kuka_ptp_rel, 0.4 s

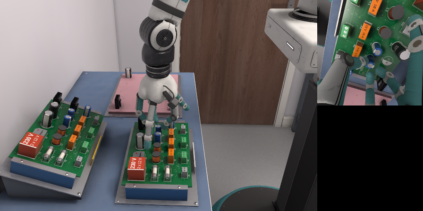R joints -23 40 114 -4 26 56, 495 181 68, 1 -3 -100, 87 -49 2, 22, tips 0 -19 146, 99 -33 139, 11 16 146, -11 15 147, -102 -33 138. Torso joints 816. Base. Camera 455 846 516, 5 -86 -51, -100 -5 -1

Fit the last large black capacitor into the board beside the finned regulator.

PTP_REL {A1 8.28, A2 -3.08, A3 0.20, A4 0.35, A5 3.24, A6 12.32}
GRIP(30.7)
SET_thumb({thumb_x 0.0, thumb_y -4.4, thumb_z 0.1})
SET_index({index_x 6.7, index_y -1.6, index_z -5.8})
SET_middle({middle_x 2.4, middle_y 3.1, middle_z -0.1})
SET_ring({ring_x -2.6, ring_y 2.7, ring_z 0.7})
SET_little({little_x 0.1, little_y -0.2, little_z 0.7})
